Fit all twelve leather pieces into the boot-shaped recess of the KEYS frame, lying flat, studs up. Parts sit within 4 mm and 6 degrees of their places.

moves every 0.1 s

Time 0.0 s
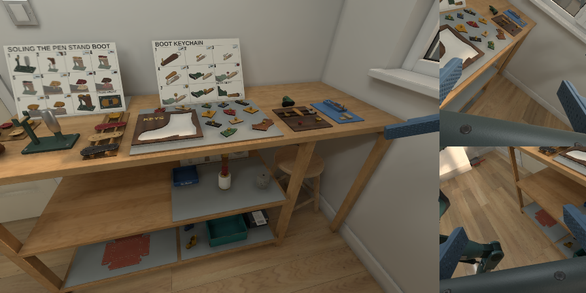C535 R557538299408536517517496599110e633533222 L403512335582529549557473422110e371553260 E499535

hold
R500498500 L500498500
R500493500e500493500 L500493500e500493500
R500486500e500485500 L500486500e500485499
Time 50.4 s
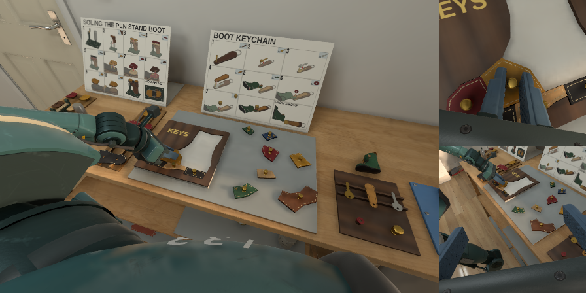C547 R586533259433536564568496573110e607529152 L464618352544581538566499425021e383538297 E532547

L500500500
L500495500
L500487500
L505479500500498500500
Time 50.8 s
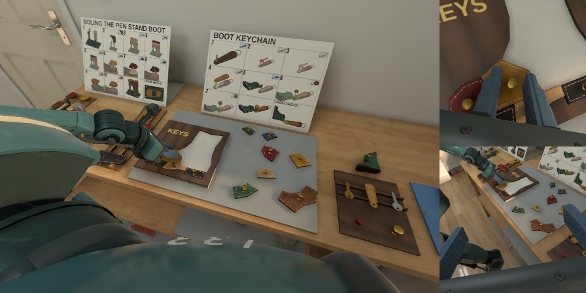C547 R586533259433536564568496573110e607529152 L464616352544581538566499425025e382538295 E532547

L513474499500496500500
L526477499500493500500
L538486500500489500500
L546493501501487500500
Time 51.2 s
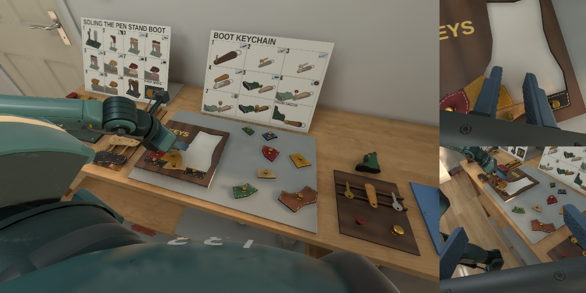C547 R586533259433536565568496573110e607529152 L474607351540582542574499432025e386539302 E532547

L549497500501487500500
L549499500500486500500
L548501499500486500500e557504553
L548500499500486500500e563503546
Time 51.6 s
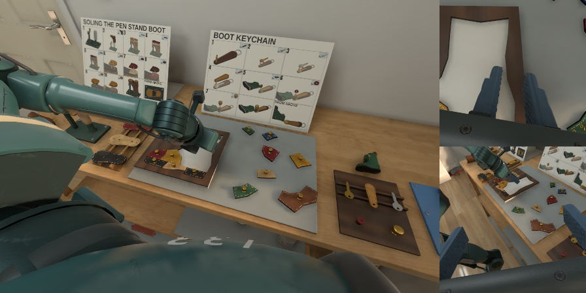C547 R586533259433536565568496573110e607529152 L496606351530582549586499449025e406542327 E532547

L548499499500486500500
L548501498500486500500
L548501498500486500500
L548500498500487500500
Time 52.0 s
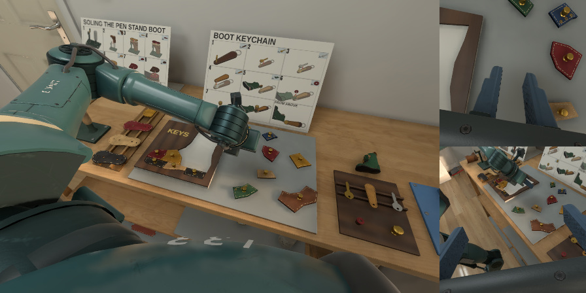C547 R586534259433536564568496573110e607529152 L517606351518582555595500469025e436546341 E532547

L548501499500487500500e565506507
L544503500500488500500
L537506501500490499500
L526510502500492499500
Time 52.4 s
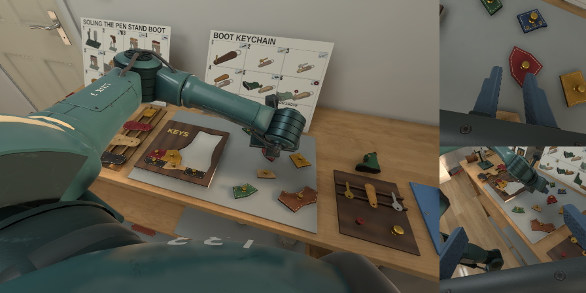C547 R586534259433536564568496573110e607529152 L536608351508582557599500487025e461549342 E532547

L515511504500495500500
L507509504
hold
hold
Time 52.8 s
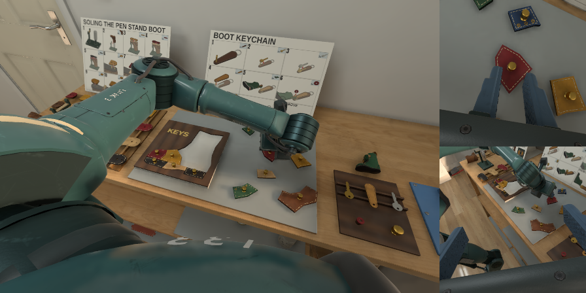C547 R586534259433536564568496573110e607529152 L540612353505582557600500492025e466552341 E532547

hold
hold
hold
L500509506
L501518512
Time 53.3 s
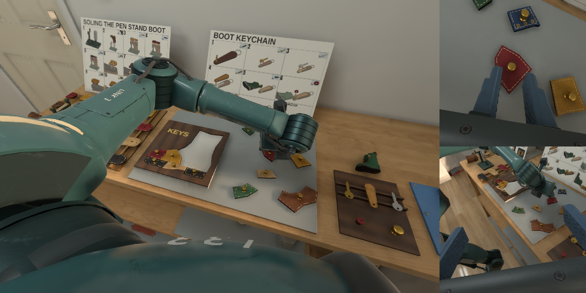C547 R586534259433536564568496573110e607529152 L540613354505582557600500491025e466552341 E532547

L501520513
L501516511500500499500
L500511508
L500506504
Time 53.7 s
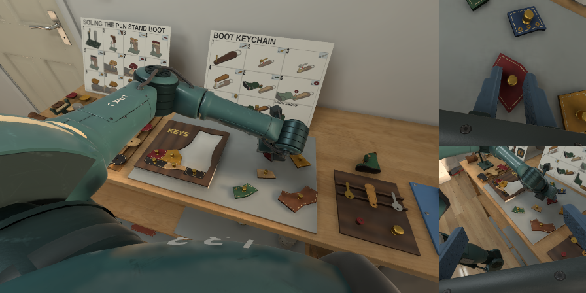C547 R586534259433536564568496573110e607529152 L541620359506582557600499491025e466556341 E532547

hold
L501501500
L500500500500501500475
hold
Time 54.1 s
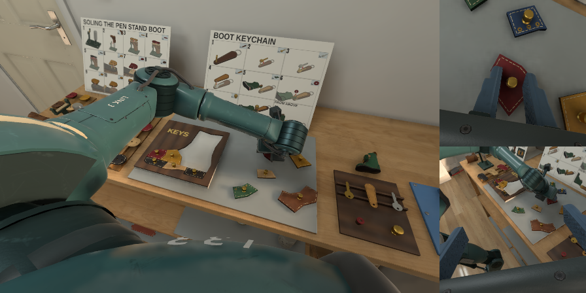C547 R586534259433536564568496573110e607529152 L541621359506582557600499491021e466556341 E532547

L500500500500500500500
hold
L500500500
hold
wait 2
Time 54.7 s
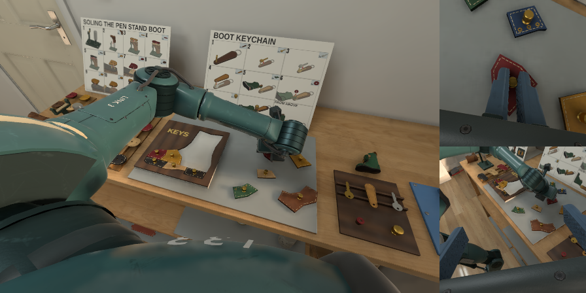C547 R586534259433536564568496573110e607529152 L541621359506582557600499491010e466556341 E532547

L500491500
L499481500
L494474499500504500500e489483505
L487472497500509500500
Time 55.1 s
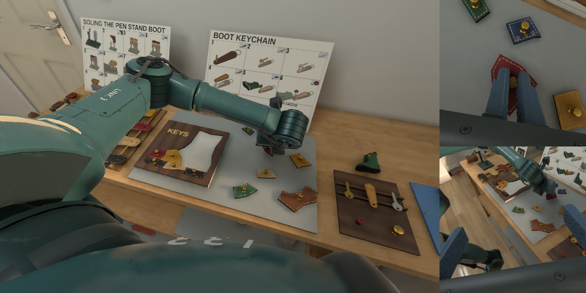C547 R586534259433536564568496573110e607529152 L539612359509582557599499486010e463552342 E532547

L478478495500514500500
L471486493500519500500
L468494492500521500500
L468498491500521500500
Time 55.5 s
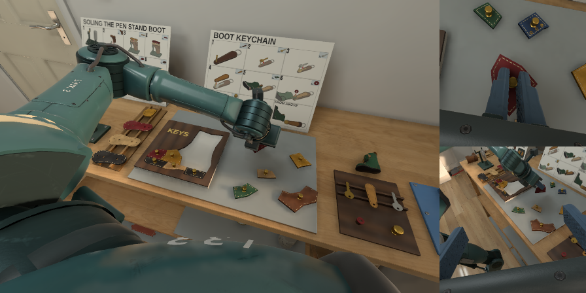C547 R586533259433536564568496573110e607529152 L526607355525582552591499459010e443546342 E532547

L468500491500522501500
L468501491500522501500
L468501491500522500500
L467500491500521500500
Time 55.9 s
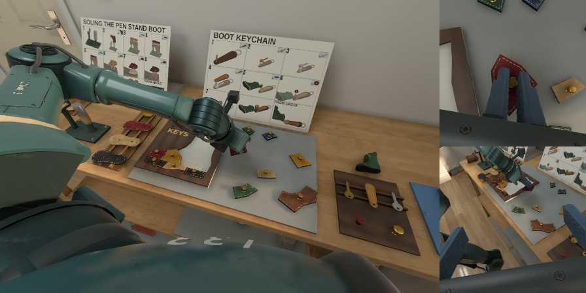C547 R586533259433536564568496573110e607529152 L512607351540581542572500431010e419544335 E532547

L467500491499521500500
L467501491499522500500
L467502490500522500500
L468503490500522500500
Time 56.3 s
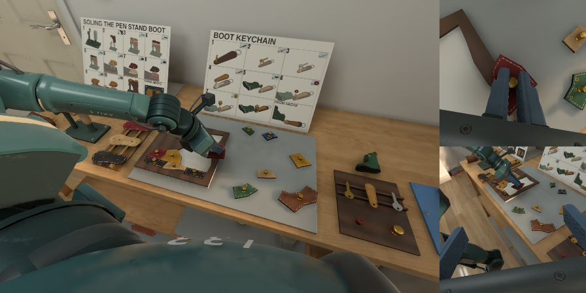C547 R586533259433536564568496573110e607529152 L497607346552581526546499411010e399541321 E532547

L472505492500519500500
L476508494500516500500
L484511495500511500500
L491512497501506500500
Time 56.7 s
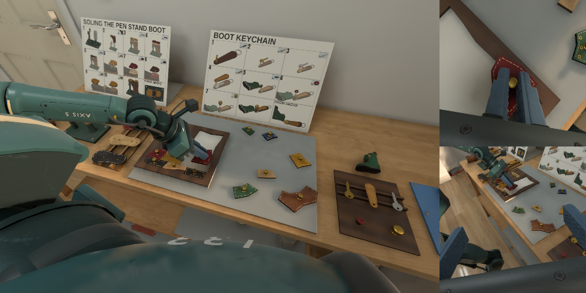C547 R586533259433536564568496573110e607529152 L489611344557581515527499404010e391541311 E532547

L496508499
L499503500500501500500
hold
L500500500
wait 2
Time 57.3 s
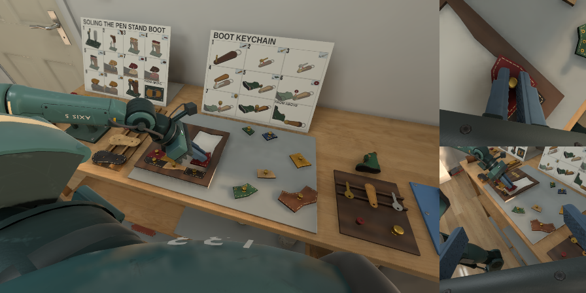C547 R586533259433536564568496573110e607529152 L488612344557581515526499403010e391541311 E532547

L499505500
L499509500
L500510500500501500500
L500508500
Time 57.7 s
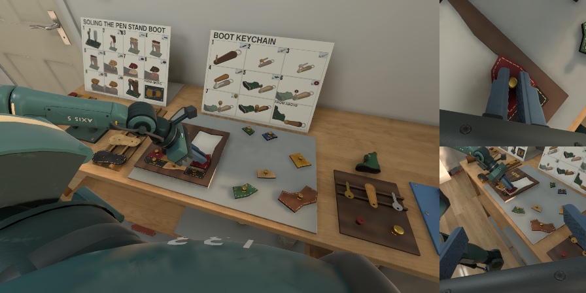C547 R586533259433536564568496573110e607529152 L488615344557581514525499403010e391541312 E532547

L500506500
L500505500
L501504499
L501504499
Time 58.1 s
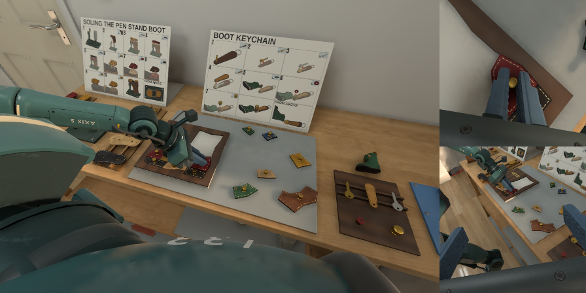C547 R586533259433536564568496573110e607529152 L488617344557581514525499403010e392541312 E532547

hold
hold
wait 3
L500500499500500500515
hold
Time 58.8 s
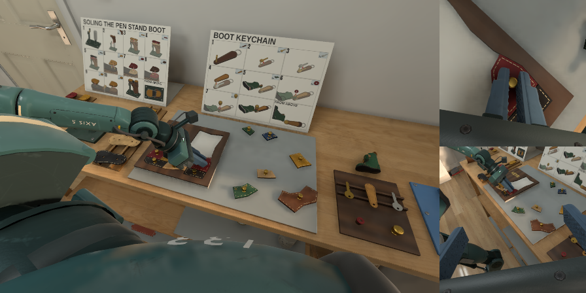C547 R586533259433536564568496573110e607529152 L488618343557581514525499403010e392542313 E532547

L500500500
hold
L500495500
L500487500
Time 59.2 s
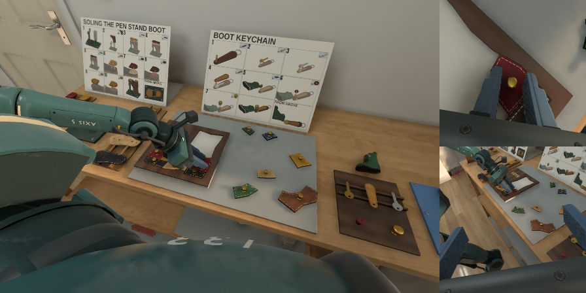C547 R586533259433536564568496573110e607529152 L488617343557581514525499403025e392541312 E532547

L505479498500503500500
L514474496500508500500
L525477493500514500500
L534486489500520500500e523497528
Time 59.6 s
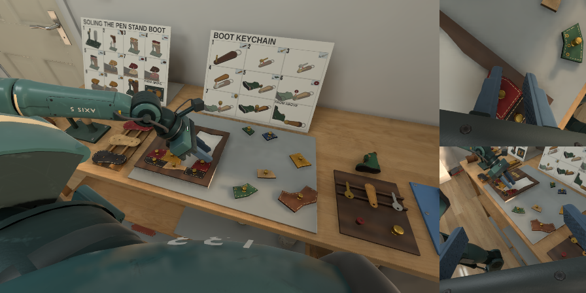C547 R586533259433536564568496573110e607529152 L494607342558581508513500401025e393541314 E532547

L539493488500523501500e532495535
L540497488500524500500
L539500487500525500500
L539500487500525500500
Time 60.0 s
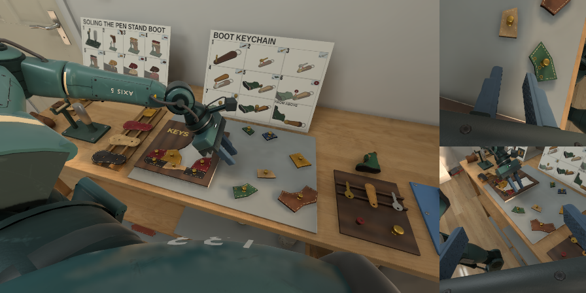C547 R586533259433536564568496573110e607529152 L511606336557581486477500403025e409539329 E532547

L539500487500524500500
L539501487500524500500
L539501487501524500500
L539500487501524500500
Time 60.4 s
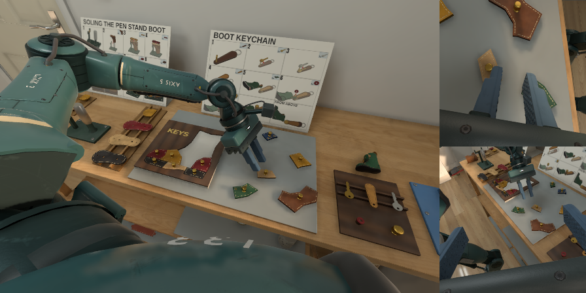C547 R586533259433536564568496573110e607529152 L528606330547582467442500418025e430542340 E532547

L538500487500524500500e553506511
L538502487500524500500e556505507
L536504487500522499500
L530507488500519499500
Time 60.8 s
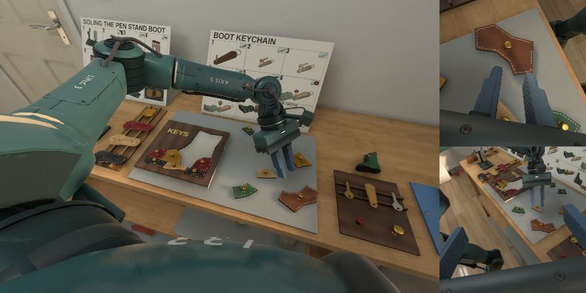C547 R586533259433536564568496573110e607529152 L545607325533581452417500444025e454545343 E532547

L521509490501515500500
L513510492501510500500
L507508495500505500500
L502505498
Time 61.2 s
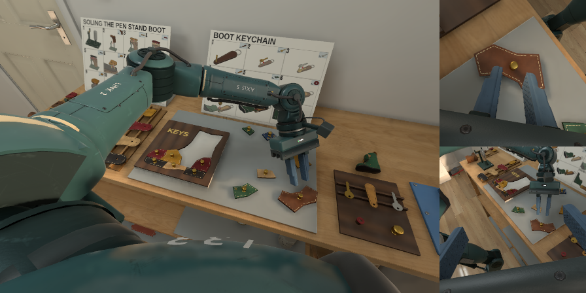C547 R586533259433536564568496573110e607529152 L552611321524581447409500459025e466548342 E532547

hold
hold
hold
hold
L502509494
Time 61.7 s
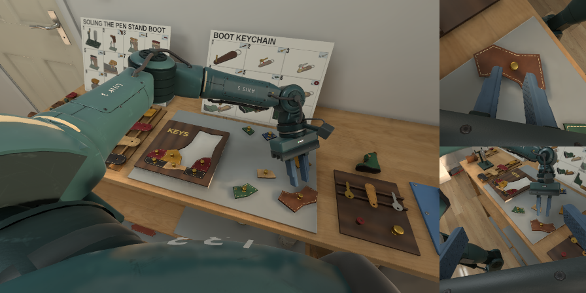C547 R586533259433536564568496573110e607529152 L552611321524581447409500459025e466548342 E532547

L504518488501500500500
L504519487
L504516489
L502511493
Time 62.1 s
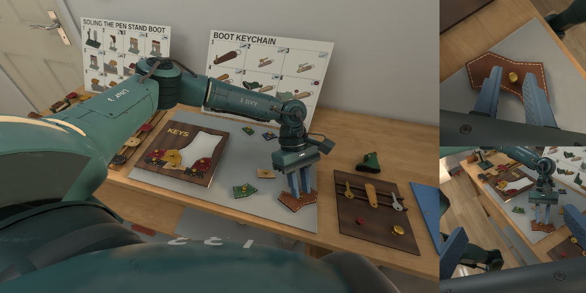C547 R586533259433536564568496573110e607529152 L554619316524582448409500459025e468552341 E532547

L501507497
hold
L500501499
L500500500500500500475
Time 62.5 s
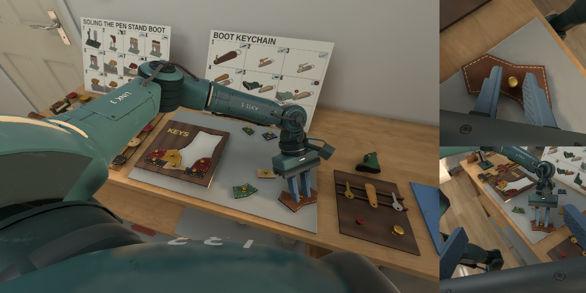C547 R586533259433536564568496573110e607529152 L554620315524582448409500459025e468553341 E532547

hold
hold
hold
hold
hold
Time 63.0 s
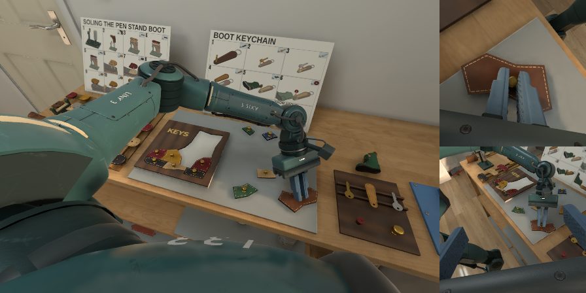C547 R586533259433536564568496573110e607529152 L554621315524582448409500459010e469553341 E532547

L500490500
L499480500500499500500
L495475503500492500500
L490474506500484500500e474478507
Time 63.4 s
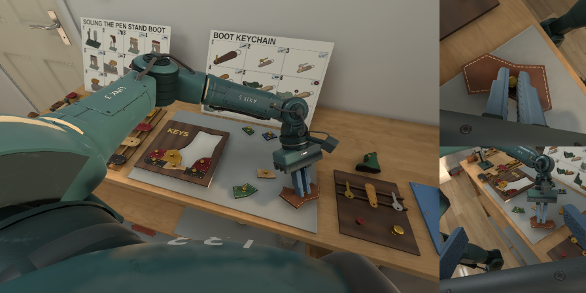C547 R586533259433536564568496573110e607529152 L553613316527582449411500454010e465549342 E532547

L485480509500477500500
L481487511500471500500
L479493513500469500500
L479497513500469500500
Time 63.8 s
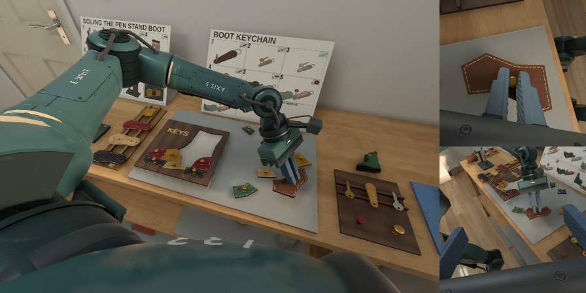C547 R586533259433536564568496573110e607529152 L545606320545582465437501422010e448540343 E532547

L479499513500469500500
L479500514500468500500
L479500513499468500500
L478500513499468500500
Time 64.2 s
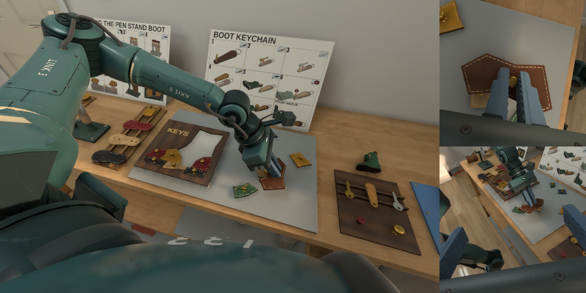C547 R586533259433536564568496573110e607529152 L536606326556582489480500402010e435534341 E532547

L478500514500468501500
L478500514500468501500
L478500514500468500500
L477500514500468500500
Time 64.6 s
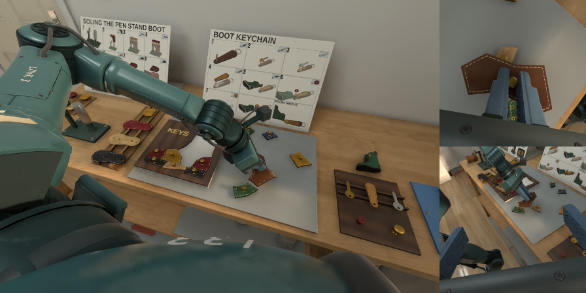C547 R586533259433536564568496573110e607529152 L526606332554582516528500404010e425538338 E532547

L477500513500468500500
Re500500499 L477500513500468500500e497507499
L476500513500468500500e501503500
L476500512500468500500
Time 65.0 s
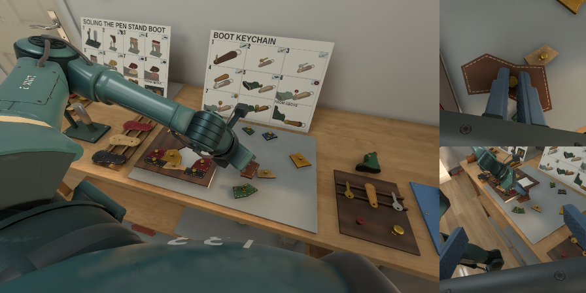C547 R586533259433536565568496573110e607530152 L515607338541582539570500428010e423542337 E532547

L476501512500469500500
L476501512500469500500
L477500511500468500500
L476500511500468500500e511503503
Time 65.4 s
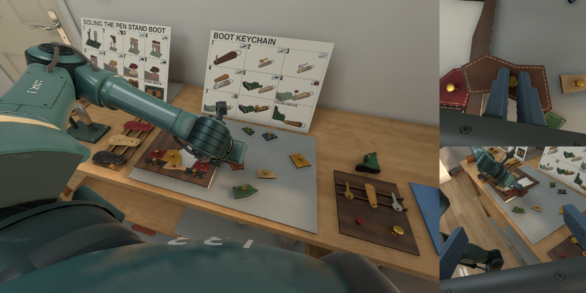C547 R586534259433536564568496573110e607530152 L505607343518582554595499469010e425545338 E532547

L476500511500469501500e510502503
L476500512500468501500e509503503
L475500511500468500500e505502502
L476500510500469500500
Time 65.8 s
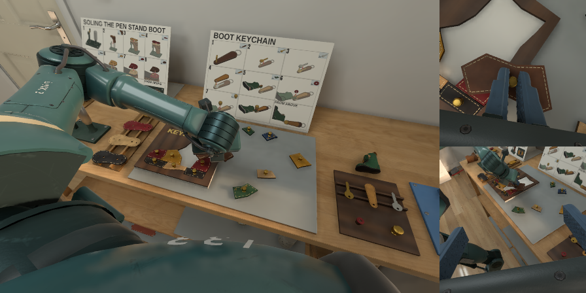C547 R586534259433536564568496573110e607530152 L494607348490583555598500517010e428545339 E532547

L476501510500469500500
L476504509500469500500
L479505509501472500500
L483507507501478500500
